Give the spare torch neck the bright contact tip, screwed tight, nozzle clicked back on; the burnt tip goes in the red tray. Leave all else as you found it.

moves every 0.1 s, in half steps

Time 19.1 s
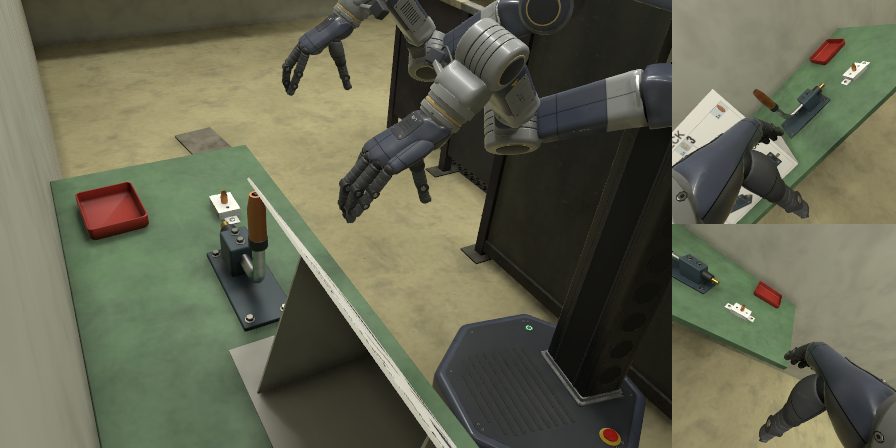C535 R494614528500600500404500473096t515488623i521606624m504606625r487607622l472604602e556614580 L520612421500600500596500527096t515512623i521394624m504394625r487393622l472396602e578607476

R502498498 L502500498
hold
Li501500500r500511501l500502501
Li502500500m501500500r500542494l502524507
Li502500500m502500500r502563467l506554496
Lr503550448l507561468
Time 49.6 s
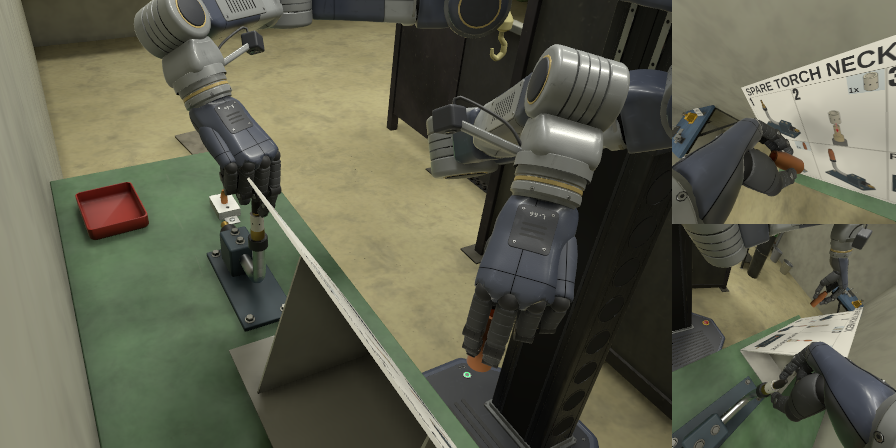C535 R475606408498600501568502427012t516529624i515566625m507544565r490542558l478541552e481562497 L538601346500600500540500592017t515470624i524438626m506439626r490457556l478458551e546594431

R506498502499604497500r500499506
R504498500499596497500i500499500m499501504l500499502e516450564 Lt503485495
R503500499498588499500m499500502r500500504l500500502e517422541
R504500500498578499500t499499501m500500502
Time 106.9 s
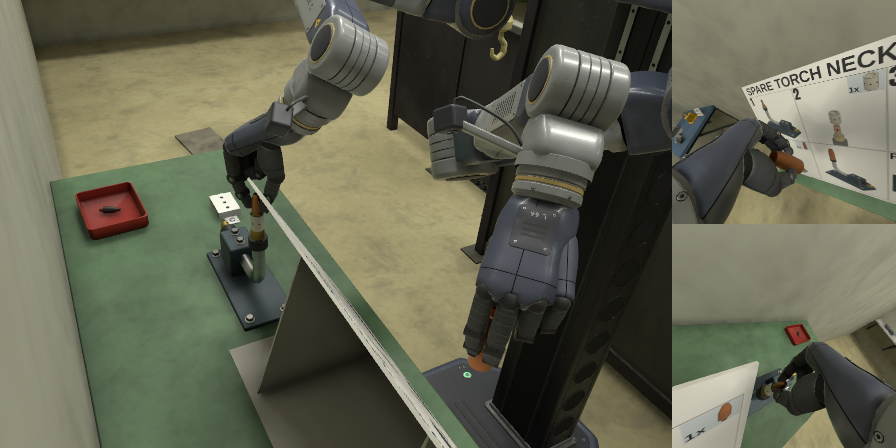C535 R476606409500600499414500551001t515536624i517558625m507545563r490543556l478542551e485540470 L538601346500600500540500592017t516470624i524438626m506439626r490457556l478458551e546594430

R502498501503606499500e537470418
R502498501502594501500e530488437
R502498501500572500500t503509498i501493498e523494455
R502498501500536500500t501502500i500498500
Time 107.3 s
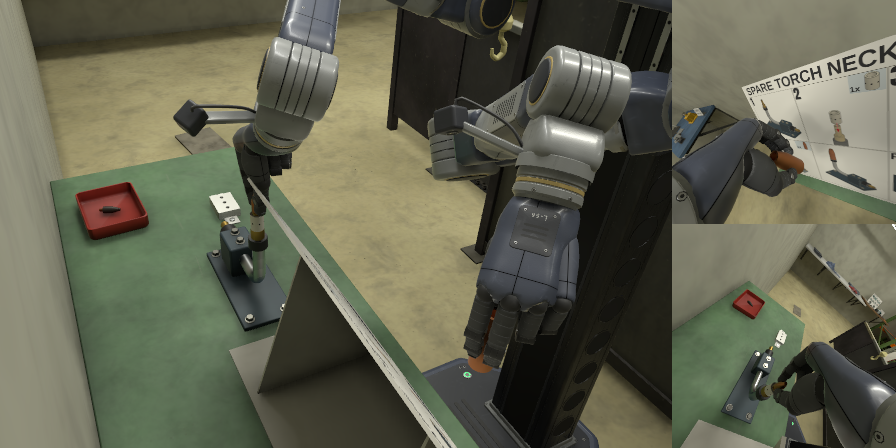C535 R476606409500600500466499594001t514536624i517558625m507545563r490543556l478542551e492536456 L538601346500600500540500592017t517471624i524438626m506439626r490457556l478458551e546594430

R502498501500498500500t500499500i500501500
R501500503499464497500t500498500i500502500e499482513
R501500503499438497500t501497499i500503499
R501500503500414500500t500494500i499505500m500500501r500500501l500500501
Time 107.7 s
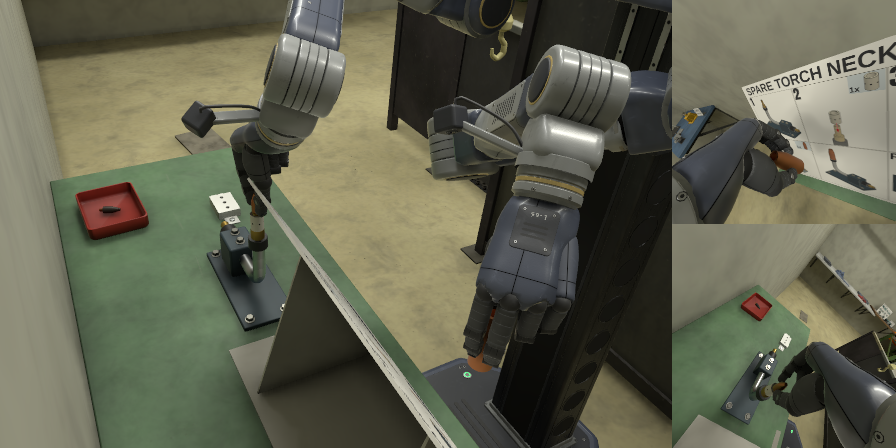C535 R476606409500600500453500588004t514533625i516560625m507545563r490543556l478542551e492532459 L538601346500600500540500592017t517471624i524438626m506439626r490457556l478458551e546594430

R504498501500398500500t500493500i499505500m500499505r500500503l500499504e482482564
R504498501500392500500t500495500m500499504r500499503l500499503e473500582
R501500503500392500500t501498500m499499507r500498507l501498505e465526598 Lt501484495
R499500502498394499500m499500504l500500503
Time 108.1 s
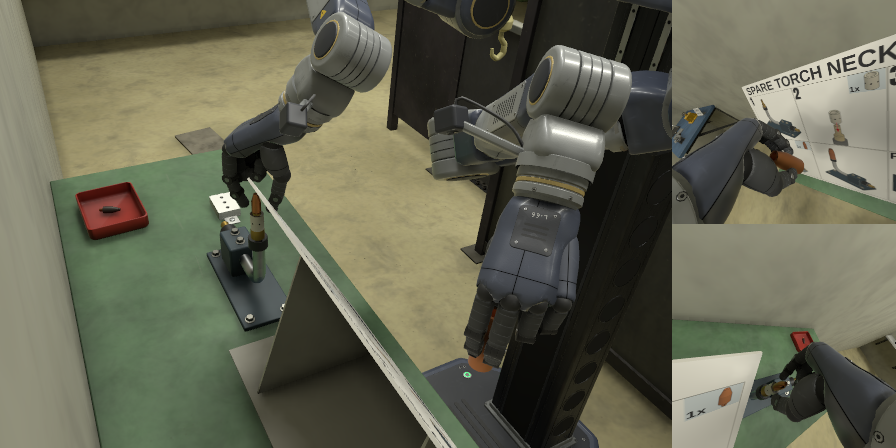C535 R476606409500600501405500530013t514527624i516565625m507544567r490542559l478541554e487532476 L539601346500600500540500592017t517471624i524438626m506439626r490457556l478458551e546594430

R500498500498394499500i499501500m500501504r499500504l500500503
R504498501500392500500m500500502r500500502l500500502e489536613
R504500501500396500500m500500502r500500502
R500500500498408499500m500500502
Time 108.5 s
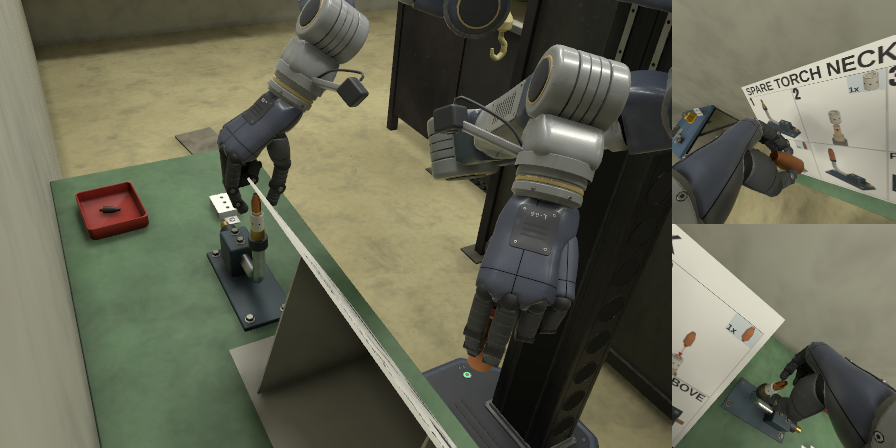C535 R476606409500600501418501443013t515527624i515567625m506543572r490541565l478540558e484538500 L538601346500600500540500592017t516470624i524438626m506439626r490457556l478458551e546594430

R500498500498418499500m500500502l501500501
R501498498498424499500
R501500498499426497500
R500500500499426497500l500499501e497554518
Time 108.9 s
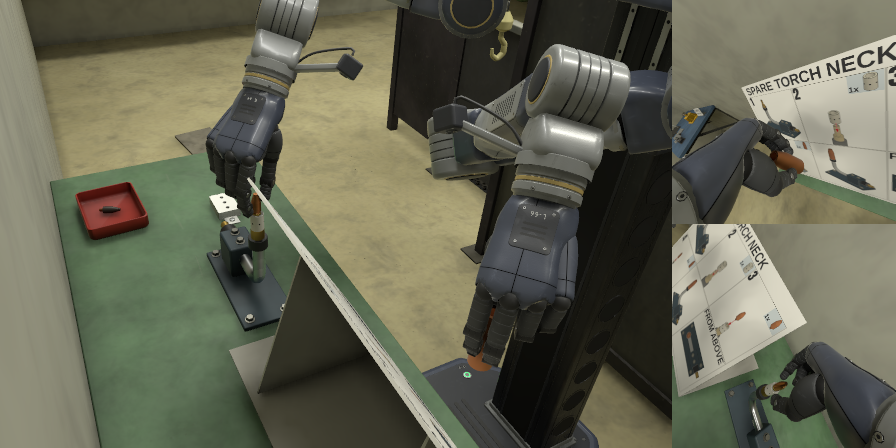C535 R476606409500600501464501407013t515527624i515567625m506543574r490541566l479540559e485547511 L538601346500600500540500592017t516470624i524438626m506439626r490457556l478458551e546594430

R500500500500424500500e494550500
R500500500500420500500e490556481
R503500499500418500500
R505500498500410500500e486544448
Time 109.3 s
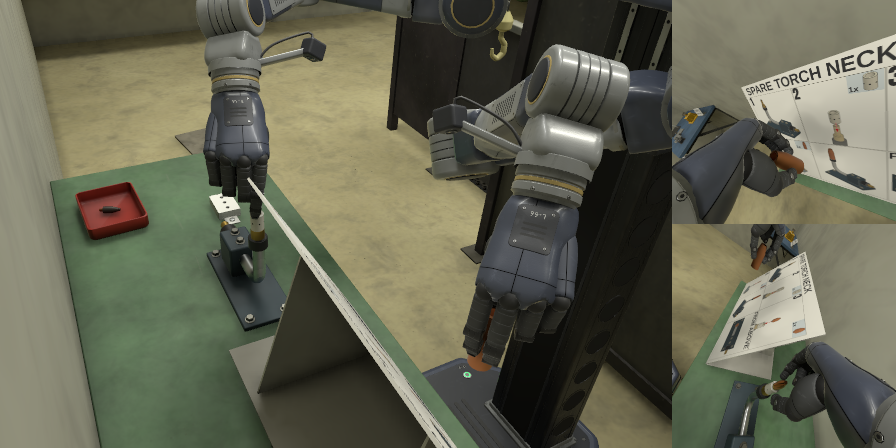C535 R476606409500600500522500403013t515527624i515567625m506543574r490541566l479539560e483559509 L538601346500600500540500592017t516470624i524438626m506439626r490457556l478458551e547594430

R503498497500398500500 Le499494504
R503498499500392500500
R503500499499392502500
R504500500499404502500e498492392
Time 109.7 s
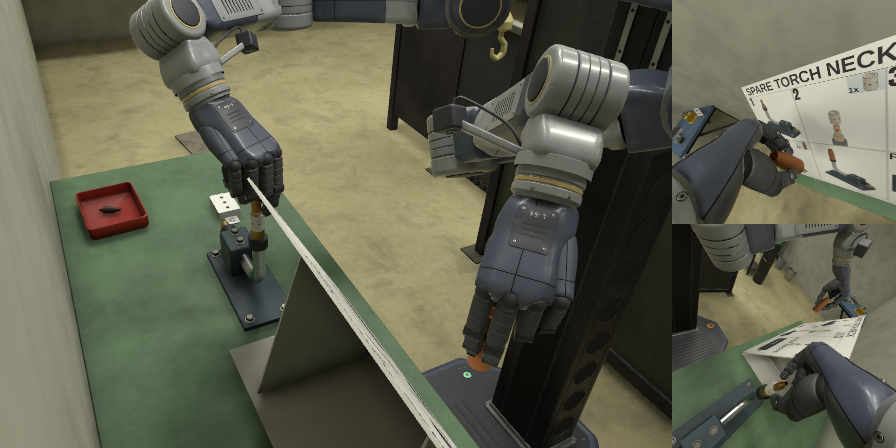C535 R476606409500600499585499447013t515527624i515567625m506543574r490541566l479539560e480563489 L538601346500600500540500592017t516470624i524438626m506439626r490457556l478458551e546593431

R504498500502424501500t500503500i500497500
R504498500502446501500t500505500i501495500
R502500501501464503500t500505500i501495500
R501498503501480503500t500505500i501495500
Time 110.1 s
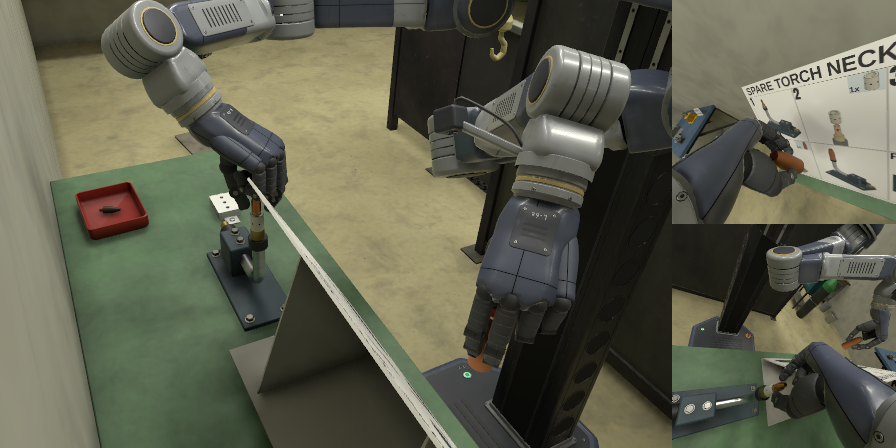C535 R476606408501600500599499489007t515531625i516563625m506543574r490541566l479539560e482561475 L538601346500600500540500592017t516470624i524438626m506439626r490457556l478458551e547594431

R502498501t500505500i500495500
Rt500505500i500495500 Lt500485495
Rt499500500i500495500
R502500501500502500500t500504499i501496499
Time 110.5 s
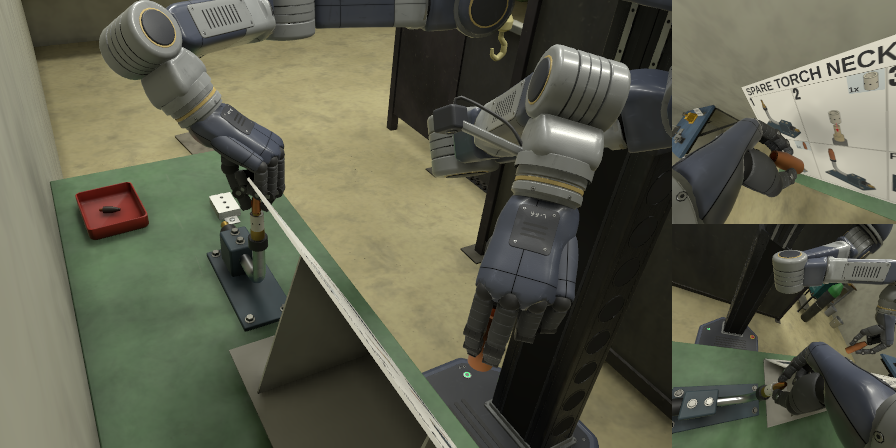C535 R476605408500600500600500492002t515534625i516559626m506543574r490541566l479539560e482561474 L538601346500600500540500592017t515470624i524439626m506439626r490457556l478458551e547593431

R502500501500528500500t501509497i502491497m500500498r500500498l500501498e495500526
R502500501500560500500t501514495i502488495m500500497r500500497l501500497
R501500503499584502500m500500497l501501497
R501500503499600502500t502514495i502487495m500500497r500500497l501501497e499510609
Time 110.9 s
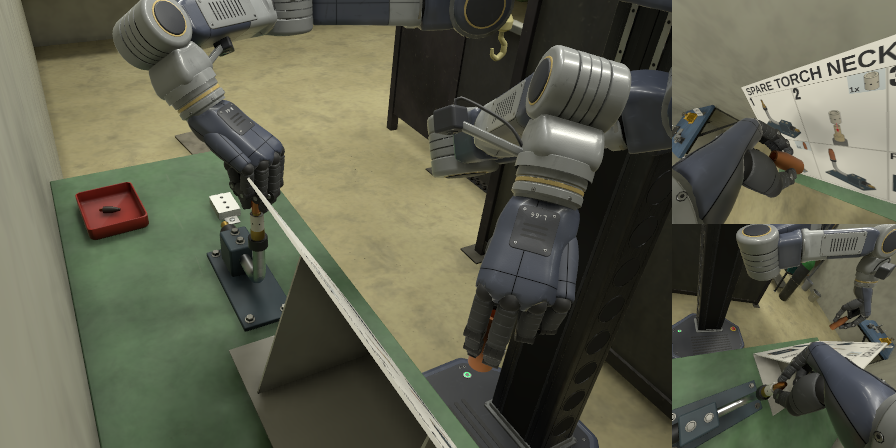C535 R476606408500600500593500463000t515535624i516558625m506544572r490541564l479539557e480563486 L538601346500600500540500592017t515470624i524439626m506439626r490457556l478458551e546593431

R501498503500608500500t502513496m500500497r500500497
R501498503500610500500m500500497r500500497l500500498e514484599
R502498501498602499500t503512496m500500497r500500497l500500498e516462581
R502498501497592501500e517436558
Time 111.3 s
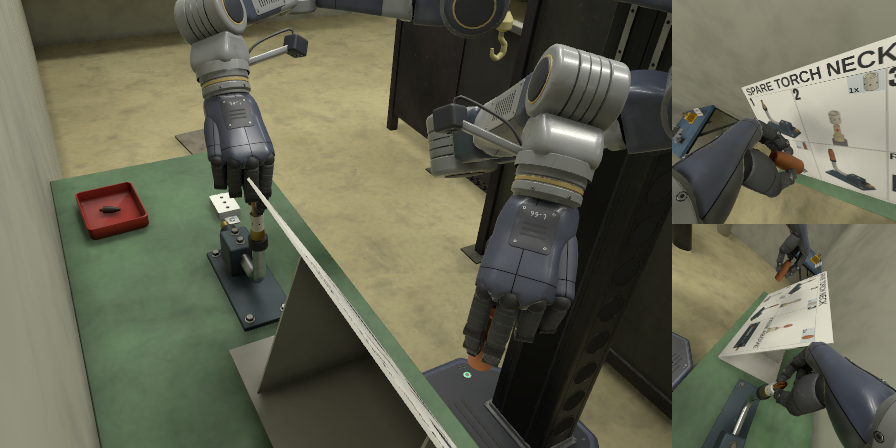C535 R476606408500600501529501404000t514536624i517558625m506544568r490540560l479540554e482558507 L538601346500600500540500592017t515470624i524439626m506439626r490457556l478458551e546593431

R502498501499584502500t504513496m500500497r500501497l500501498
R502498501500578500500
R502498501500572500500m500500497l500501498e510438497
R504500501499572502500m500501498r499501499e501472485
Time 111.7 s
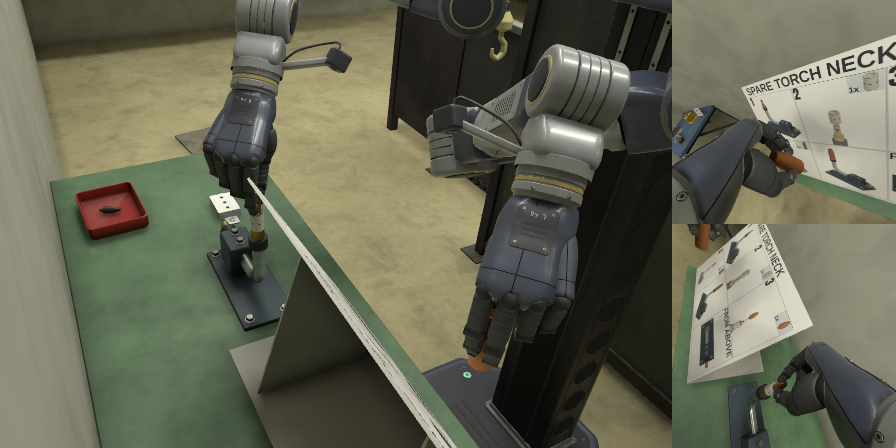C535 R476606409501600500470501405000t515536624i517558625m507544565r490541557l478541552e485543511 L538601346500600500540500592017t515470624i524439626m506439626r490457556l478458551e546594431

R504500501501576503500e490510477
R504498501500580500500e486514458
R502498501500588500500r500501499
R502500501502600501500e489480406
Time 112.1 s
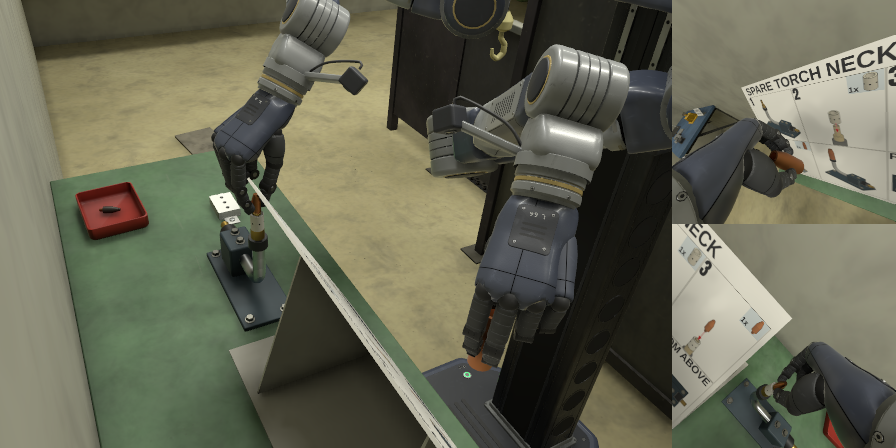C535 R476606409501600500421500439000t515536624i517558625m507545563r490542556l478542551e483543503 L538601346500600500540500592017t515470624i524439626m506439626r490457556l478458551e546594431

R504500500502608501500
R503498499502610501500e499492384
R502498501502610501500
R504500501502610501500e516494397
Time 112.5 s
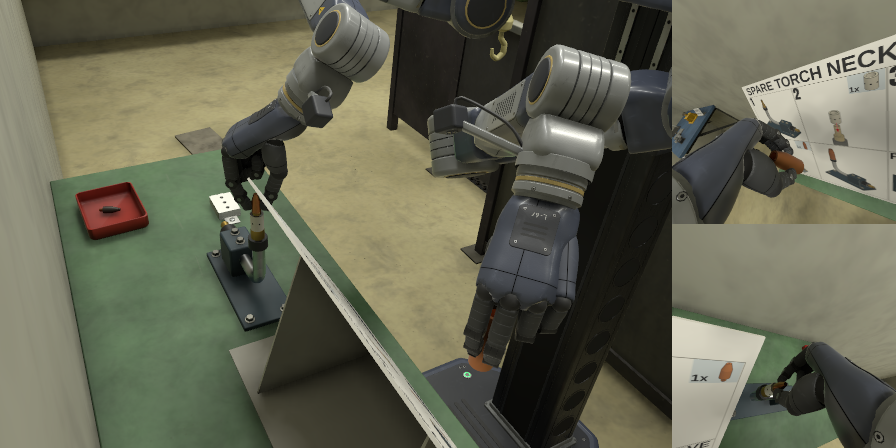C535 R476606409500600500400500506001t515536624i517558625m507545563r490543556l478542551e483542479 L538601346500600500540500592017t515470624i524439626m506439626r490457556l478458551e546594431

R504500501502610501500e529472400
R504500501502610501500e537466409 Lt502484495
R502500501500604500500e535476424
R502498501500590500500e526496443
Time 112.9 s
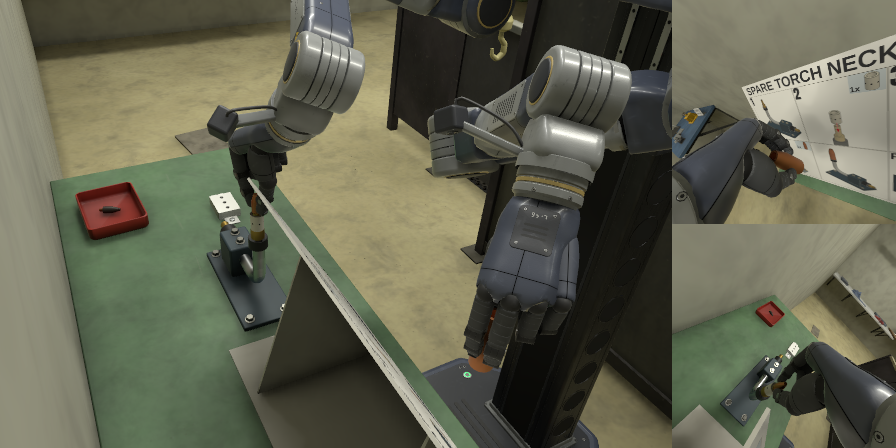C535 R476606409500600501437500578001t515536624i517558625m507545563r490543556l478542551e490536460 L538601346500600500540500592017t515470624i524439626m506439626r490457556l478458551e546594431

R502498501500564500500t502508498i500493498e516504463
Rt500501500i500499500
R502498501500490500500t500499500i500501500
R504500501500458500500t501497500i501502500
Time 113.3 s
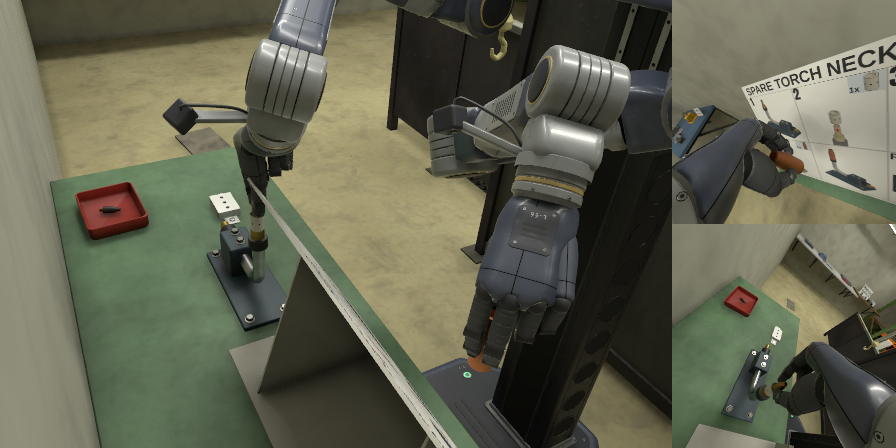C535 R476606409500600501466499594003t515534625i516559626m507545563r490543556l478542551e492536456 L538601346500600500540500592017t516470624i524439626m506439626r490457556l478458551e546594431

R501500503498432499500t501496500i500503500e498468533
R501498503498408499500t500493500i499506500m500500502r500499502l500499501
R501498503500396500500t500495500i499506500r500499504l500499503e483480566
R502500501500392500500m500499507l500499503e471506583
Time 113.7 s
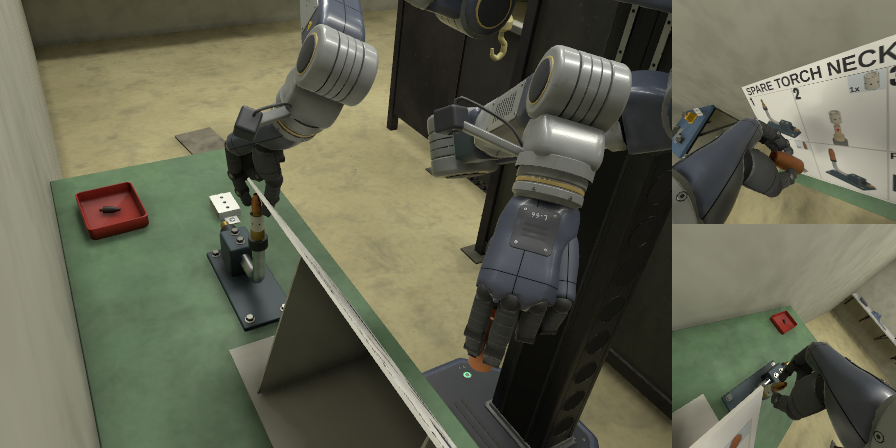C535 R476606409500600501416500555012t515528625i516565626m507545565r490542558l478541552e490529467 L539601346500600500540500592017t516470624i524439626m506439626r490457556l478458551e546594431

R502500501500392500500m500499504r500499506l501499506e464530600
R501498503498392499500i499500500m500498505
R499498502498394499500m500499504r500499505l501499504
R502498501498396499500r500500502l500500502e491536608
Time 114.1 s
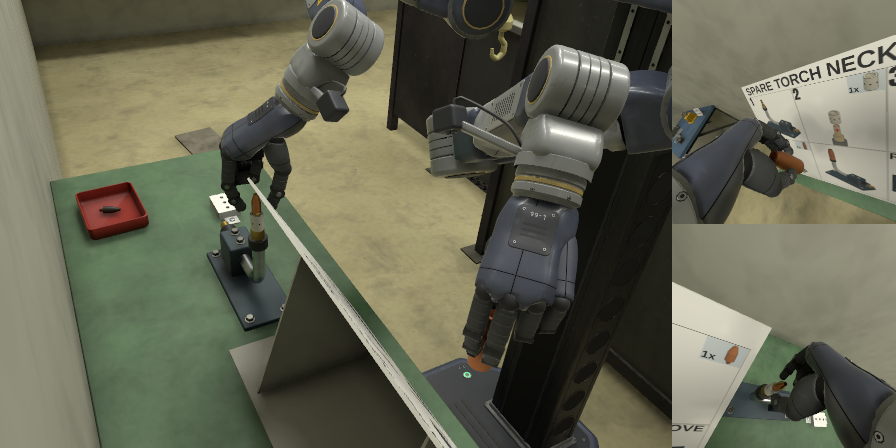C535 R476606409501600501403501476012t515527625i515567626m507542571r490541564l479539558e485534489 L538601346500600500540500592017t516470624i524439626m506439626r490457556l478458551e546594431

R504498500498400499500r500500502l500500501
R500498500498408499500m500501502
R500500500498414499500
R501500498498420499500
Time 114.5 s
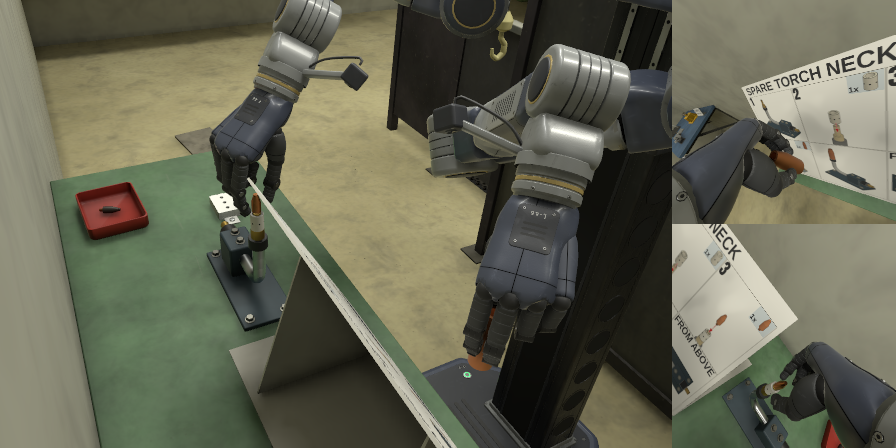C535 R476606409500600501443501418012t515527625i515567626m507543574r490540566l479539559e485543508 L538601346500600500540500592017t516470624i524439626m506439626r490457556l478458551e546594431

R501500498498424499500
R500500500498426499500e497554514
R500500500500424500500e493550495
R501498498500420500500
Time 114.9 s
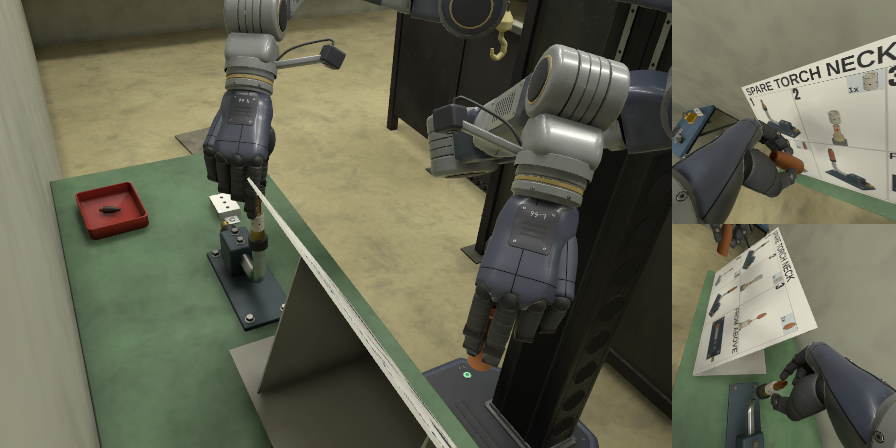C535 R476606409500600500489500401012t515527625i515566626m507543574r490540566l479539559e484554512 L538601346500600500540500592017t516470624i524439626m506439626r490457556l478458551e546594431

R503498499500416500500e486550458
R503500499500406500500
R503500497500396500500e485526415
R505500498500392500500
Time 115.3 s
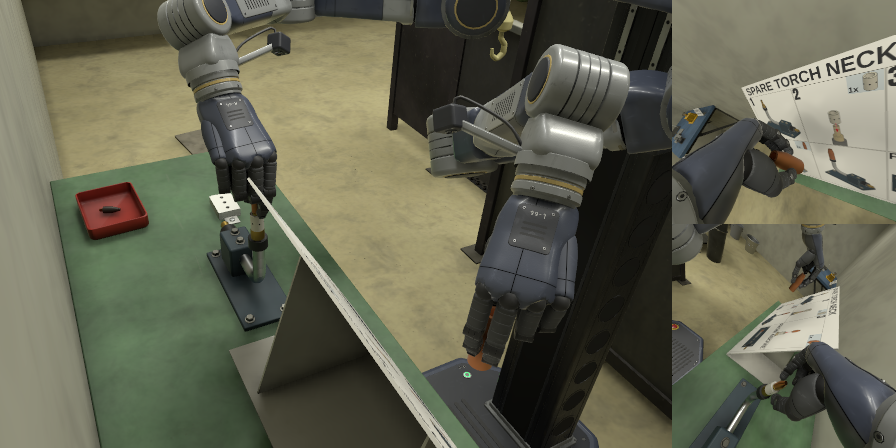C535 R476606409500600500562500421012t515527625i515566626m507543574r490540566l479539559e481563499 L538601346500600500540500592017t516470624i524439626m506439626r490457556l478458551e546594431

R504498500500394500500e495496389
R504498500502410501500
R504498500501430503500t500506500i501493500
R502500501501450503500
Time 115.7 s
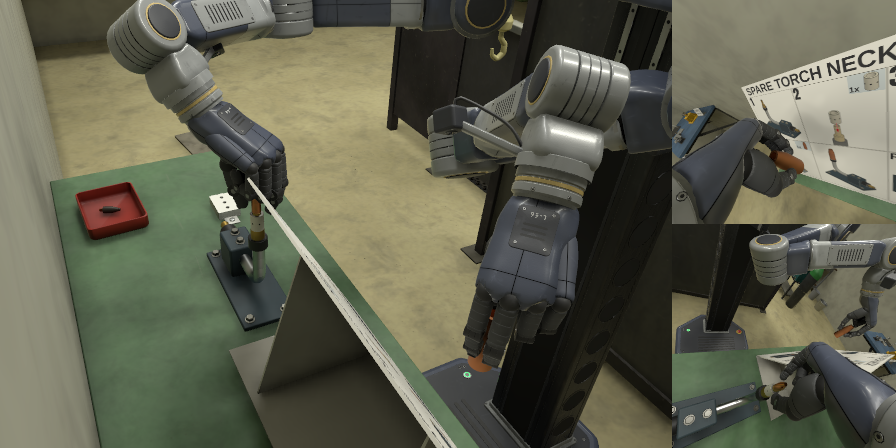C535 R476606408501600499597499477011t515528625i515565626m507543574r490540566l479539559e481562479 L538601346500600500540500592017t516470624i524439626m506439626r490457556l478458551e546594431

R502498501501468503500i501493500e506486462
R502498501t500505500i501493500
Rt500505500i501493500
R501500503502500501500t500501499i500497499
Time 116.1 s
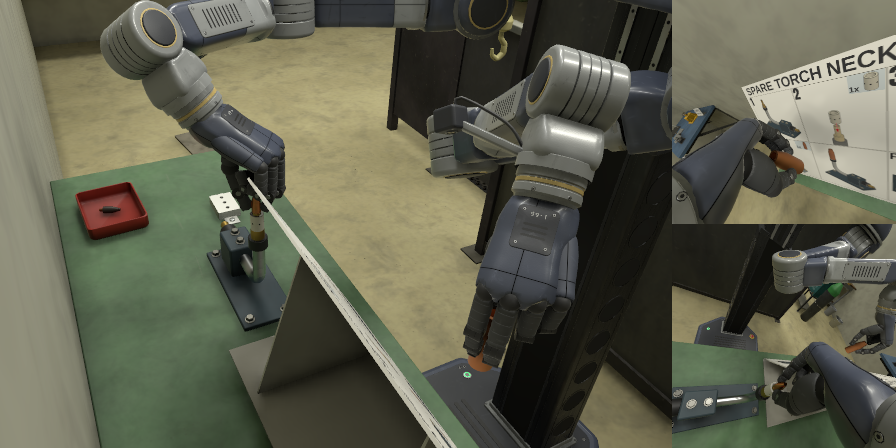C535 R476606408500600500600500492002t515534625i516558627m507543574r490540566l479539559e482560474 L538601346500600500540500592017t516470624i524439626m506439626r490457556l478458551e546594431

Rt500505498i501492497r500500499
Rt501510496i502488495m500500497r500500497l500500498
R502500501500508500500t501514496i502485494l501500497
R502500501500536500500t501513496m500500497r500500497
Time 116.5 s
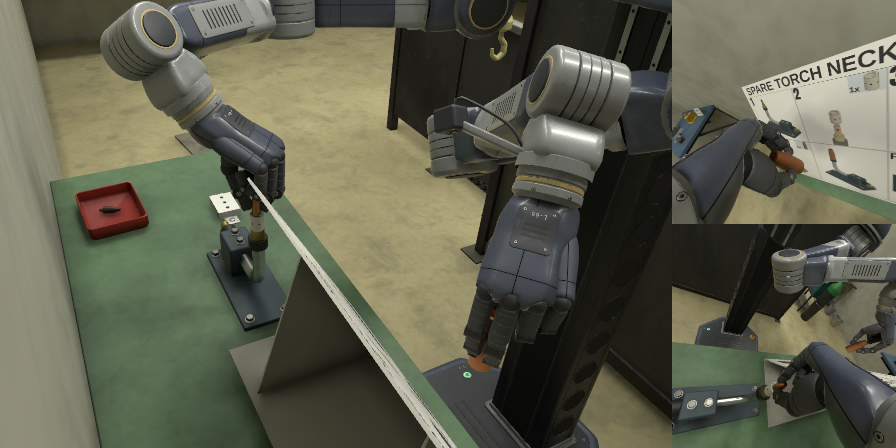C535 R476606408500600501599500490001t515535624i516557626m507544572r490540564l479539557e482561475 L538601346500600500540500592017t516470624i524439626m506439626r490457556l478458551e546594431

R501500503499566502500m500500497r500500497l501501498e491512569
R499498502499590502500m500500497r500500497l500500498
R499498502500606500500t502512496m500500497r500500497l500500498e502508612
R501500503498610499500
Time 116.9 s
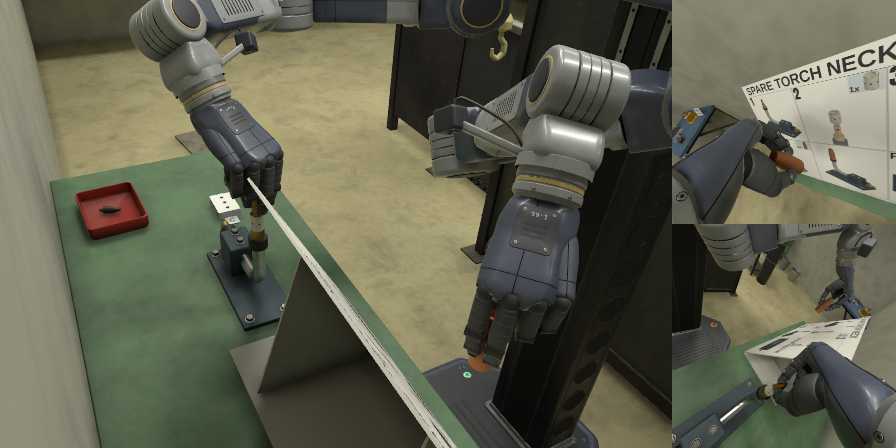C535 R476606408500600501574501433000t515535624i516557626m507544568r490540560l479540555e481563494 L538601346500600500540500592017t516470624i524439626m506439626r490457556l478458551e546594431

R501498503497608501500m500500497r500501497l500501498e514480597
R501498503497598501500e515452572
R501498503500590500500e516432553
R501498503500584500500m500500497r499501498l500501498
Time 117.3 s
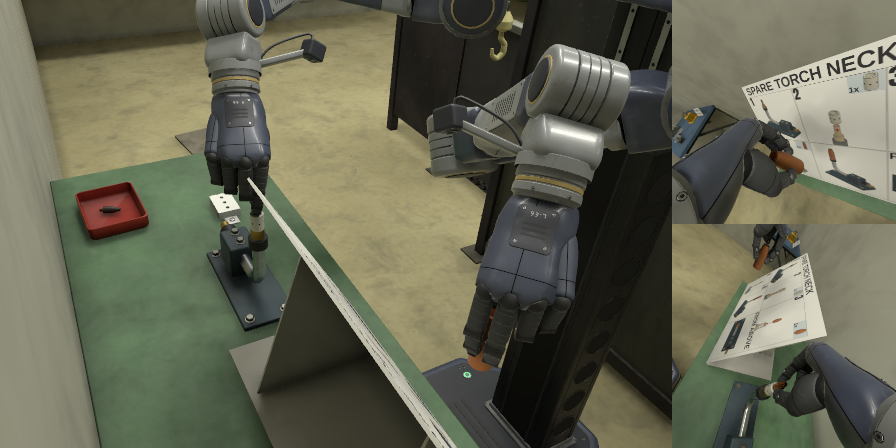C535 R476606408500600501508501400000t515535624i516558626m507544566r490541558l479541553e483554510 L538601346500600500540500592017t516470624i524439626m506439626r490457556l478458551e546594431

R503498503500576500500
R503498503499572502500e508446495
R504500501499572502500m500501499r500501499e498484482
R504500501500578500500e488516470
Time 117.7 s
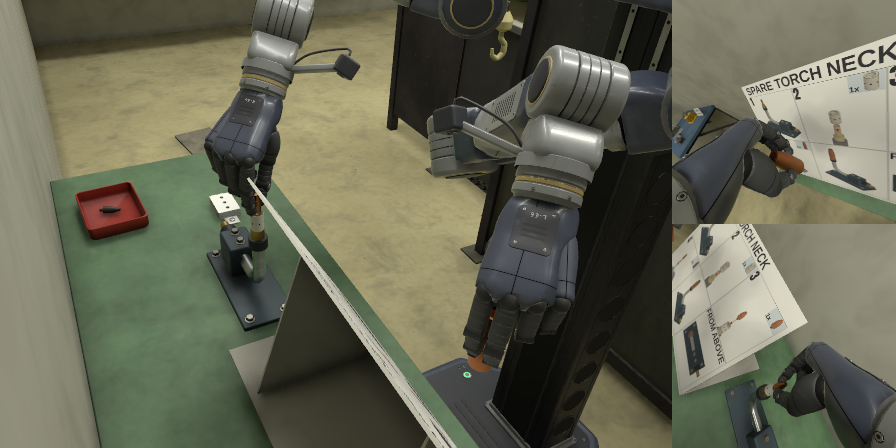C535 R476606409500600500454500411000t515535624i516558626m507544563r490542556l478542551e485544510 L538601346500600500540500592017t516470624i524439626m506439626r490457556l478458551e546594431

R504500501500582500500
R504500501502590501500
R504498501502602501500
R504498501502610501500e494486386
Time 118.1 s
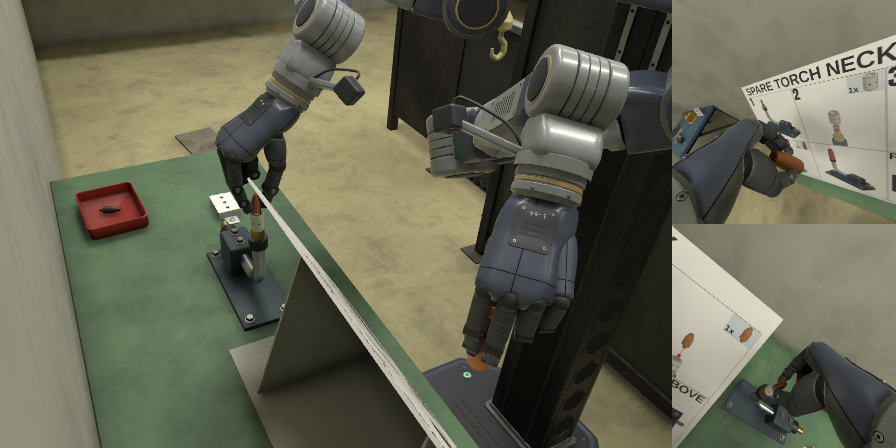C535 R476606409501600499408501461001t515535624i516558626m507545563r490543556l478542551e482543496 L538601346500600500540500592017t516470624i524439626m506439626r490457556l478458551e546594431

R504498500504610501500
R504498500504610501500e507506385
R504500501504610501500e520490390
R504500501502612501500e534464399
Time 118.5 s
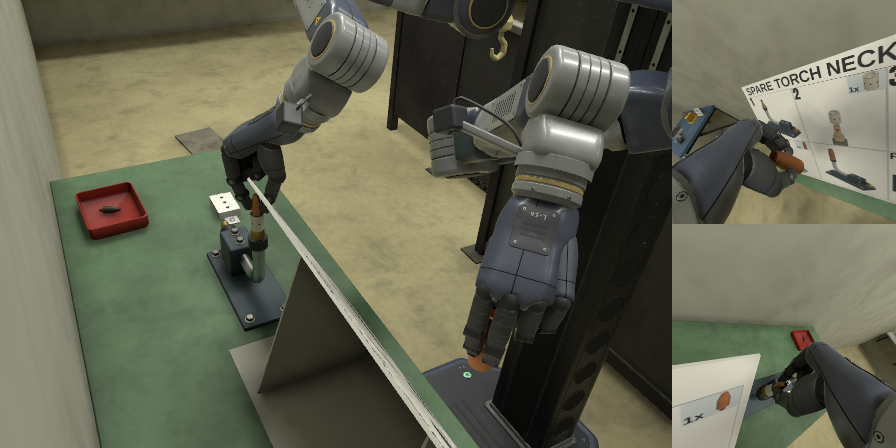C535 R476606409501600500409501542001t515535624i516557625m507545563r490543556l478542551e484542473 L538601346500600500540500592017t516470624i524439626m506439626r490457556l478458551e546594431

R504498500502610501500e540460410
R504498500502600501500e534480427 Lt503485496
R504498500502586501500t502511497i502488496e528492444
R504498500500552500500t501505499i501494499e517496466
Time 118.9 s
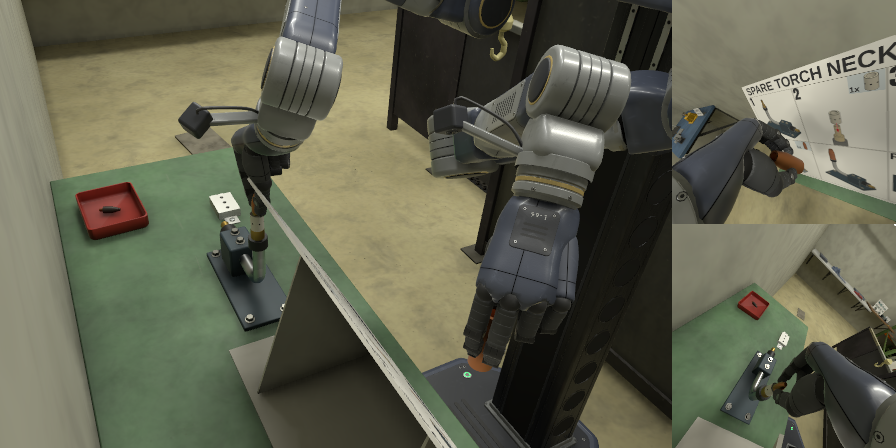C535 R476606409500600500456500590001t515535624i516557625m507545563r490543556l478542551e492536457 L538601346500600500540500592017t516471624i524438626m506439626r490457556l478458551e546594431

R503498499500514500500t500499500i500501500
R502498501500478500500t500498500i500501499
R502500501500450500500t500497500i500502499e499478519
R501498503498426499500t500496500i499503500
